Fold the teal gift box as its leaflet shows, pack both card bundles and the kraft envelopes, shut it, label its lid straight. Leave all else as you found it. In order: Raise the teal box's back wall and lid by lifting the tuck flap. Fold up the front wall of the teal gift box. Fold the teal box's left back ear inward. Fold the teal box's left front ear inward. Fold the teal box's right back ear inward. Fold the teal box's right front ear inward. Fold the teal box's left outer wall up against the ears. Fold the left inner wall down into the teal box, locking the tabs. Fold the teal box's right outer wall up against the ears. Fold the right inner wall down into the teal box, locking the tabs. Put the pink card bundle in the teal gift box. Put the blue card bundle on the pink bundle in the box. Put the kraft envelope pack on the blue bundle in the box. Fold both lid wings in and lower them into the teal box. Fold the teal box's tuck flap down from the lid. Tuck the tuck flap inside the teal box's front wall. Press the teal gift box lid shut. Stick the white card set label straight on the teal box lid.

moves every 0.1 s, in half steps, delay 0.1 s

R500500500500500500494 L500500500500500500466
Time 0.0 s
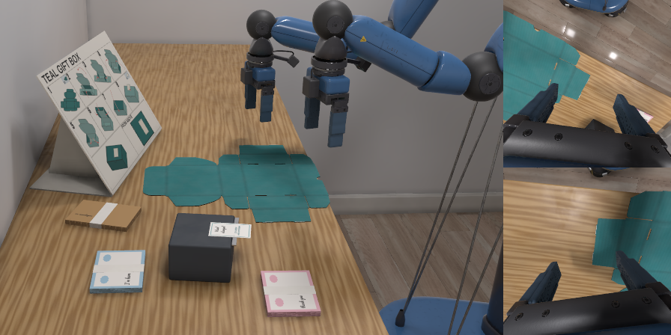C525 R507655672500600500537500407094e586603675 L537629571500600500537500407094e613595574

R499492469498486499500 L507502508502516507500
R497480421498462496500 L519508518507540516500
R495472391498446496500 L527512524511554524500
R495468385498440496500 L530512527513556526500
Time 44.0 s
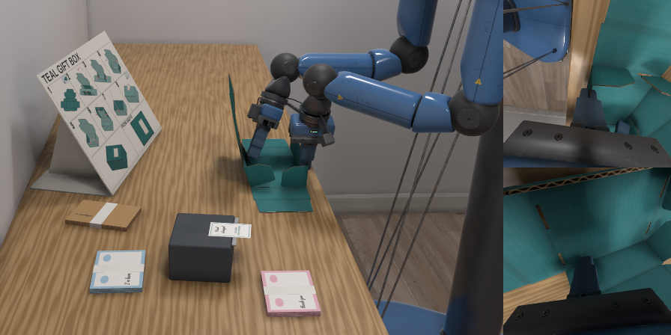C525 R503671637467589467515471406000e600611673 L534666616494597525401497490002e610611567

R538474510506500492500
R571448521511500486500
R576434536514498483500
R568438552512498482500
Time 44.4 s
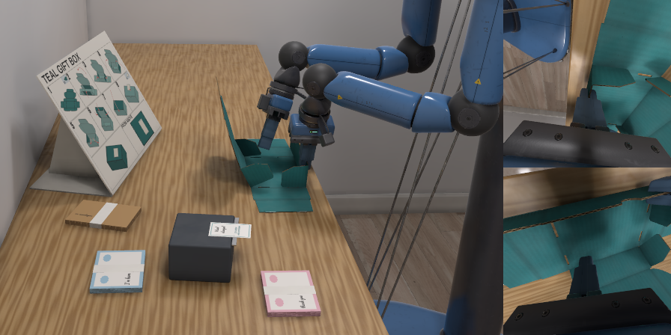C525 R513663640474592472514475404000e605611674 L534666616494597525401497490002e610611567

R565460573511500483500
R569486583510500488500
R582508571508500491500
R586528549
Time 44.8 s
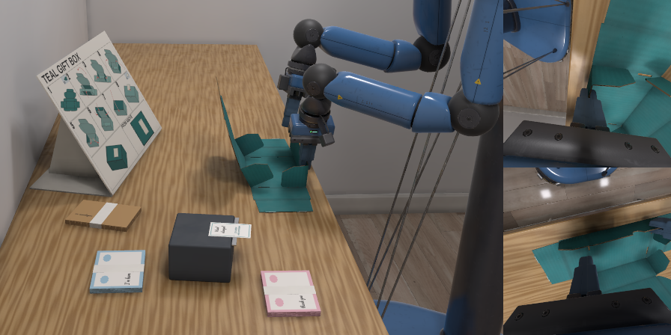C525 R530657657484597480512482402000e619609675 L534666616494597525401497490002e610611567

R559554519
R520570498
R478550502501498498500
R445518515
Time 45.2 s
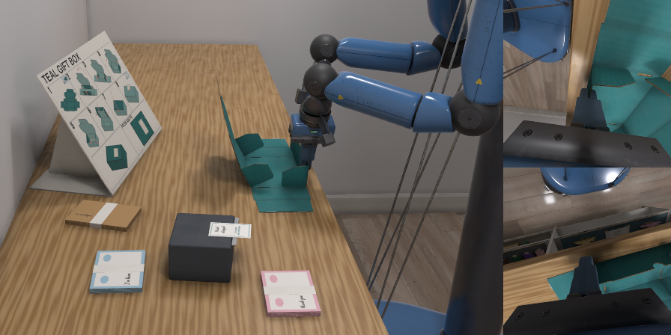C525 R536668660485597480512482402000e624608674 L534666617494597525401496490002e610611567

R435500507
R440498488
R449498464
R460498447
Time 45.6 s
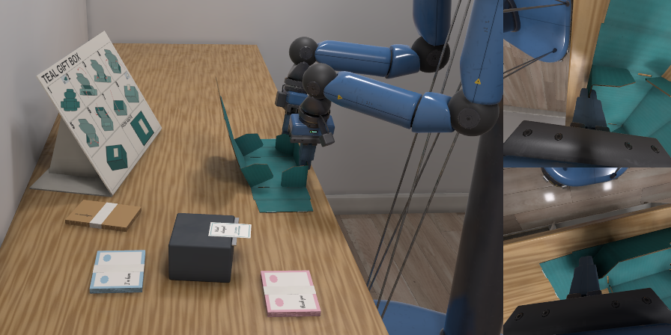C525 R523669657486597481512482402000e611610674 L534666617494597525401497489002e610611567

R475498444
R489500450
R505500455
R515498458
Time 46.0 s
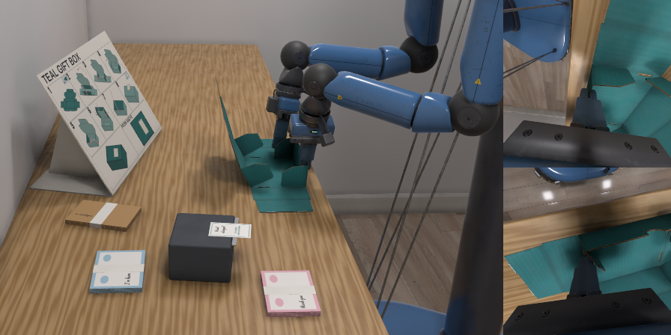C525 R520669646485597481512483402000e607611675 L534666617494597525401496489002e610611567

R525498466
R526500474
R516502487
R501494498499500502500
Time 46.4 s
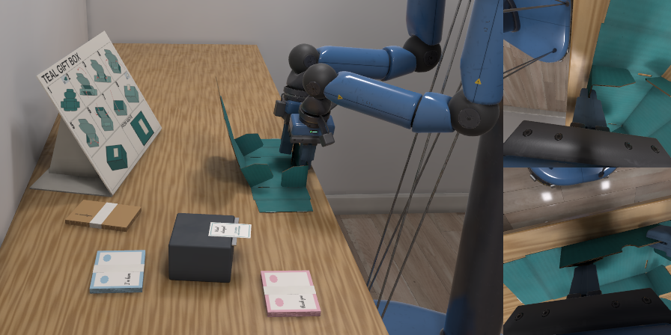C525 R525669641485597481512483402000e609611676 L534666617494597525401496490002e610611567

R475460508499502507500
R449430516501502511538
R432430525514502508500
R426448528525502504500
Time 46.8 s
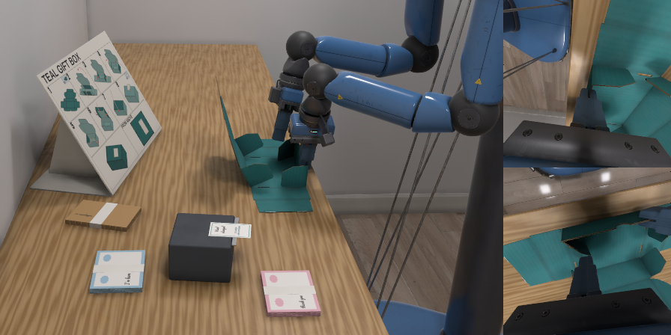C525 R515657644479597485512487402000e604611674 L534666617494597525401496490002e610611567

R438468522523502500500
R459482516516502500500
R481492508
hold
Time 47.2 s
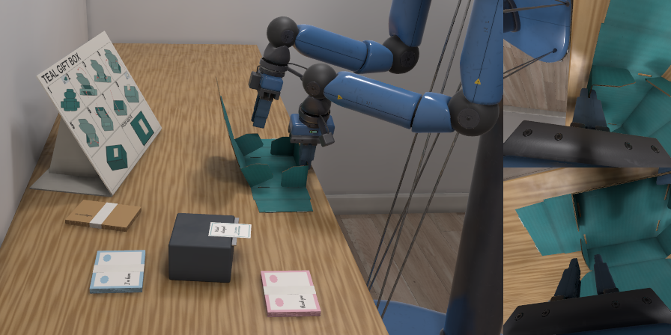C525 R506652648479598497511499401038e593611671 L534666617494597525401497490002e610611567

R500500500502500501500
hold
hold
hold
R497524500499500504492
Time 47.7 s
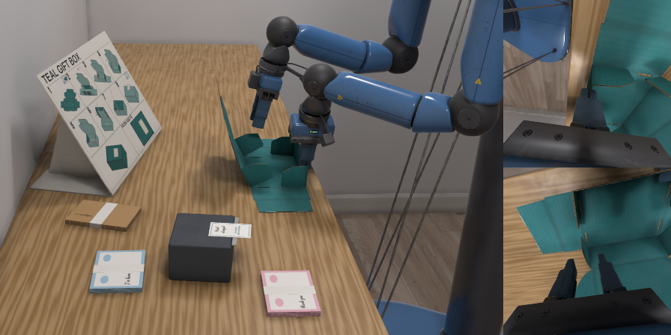C525 R506652648478598497511500401038e593611671 L534666617494597525401496490002e610611567

R493550499498500509500
R493558499500500510500
R491552498500500510500
R496532499
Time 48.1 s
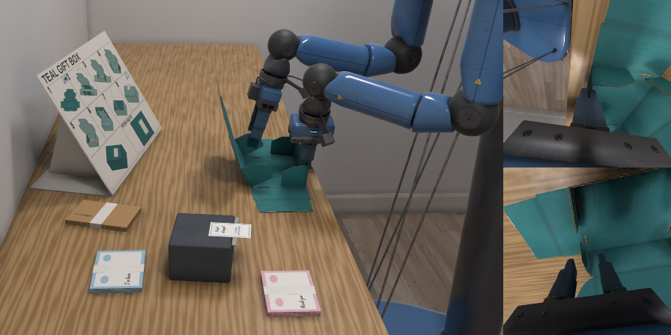C525 R504661648473596497511500401034e596611672 L534666617494597525401496490002e610611567

hold
R500500500
R500500500500500500470
hold
